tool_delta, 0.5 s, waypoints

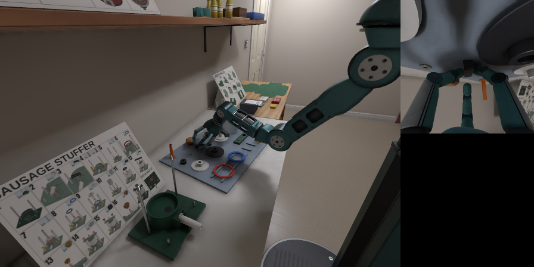R -28 526 868, -64 77 -6, -30 -32 -90, 27, tips 0 -16 153, 19 11 157, -24 14 153. Base. Camera 1414, -2 47 88, 100 5 0

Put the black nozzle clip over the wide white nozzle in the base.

R494504482500500500519t500488500i507504497m494504500 B500500500
